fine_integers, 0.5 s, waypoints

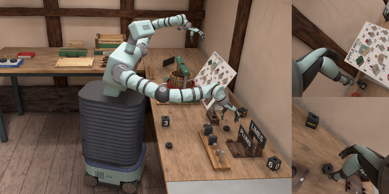R 773 -293 857, 0 -1 -100, 100 2 0, 60, tips 13 3 105, 18 76 106, 4 76 106. L 539 359 1111, 33 -9 -94, -91 24 -34, 71, tips 13 3 105, 18 -81 105, 3 -81 105. Base. Camera 561 -1702 1689, -17 87 -47, 98 21 3
77279,-29315,85657,21927,22425,-41,5996,1283,310,10454,1801,7563,10559,361,7570,10556,53871,35941,111142,-17752,22995,-4114,7135,1259,282,10459,1758,-8102,10546,301,-8124,10539,0,0,0

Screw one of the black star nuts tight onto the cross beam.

77321,-29276,84175,21959,22448,-34,6047,1297,291,10448,1796,7516,10557,316,7580,10556,53853,35974,111135,-17754,22993,-4119,7163,1311,317,10433,1752,-8053,10538,307,-8077,10536,1,1,1
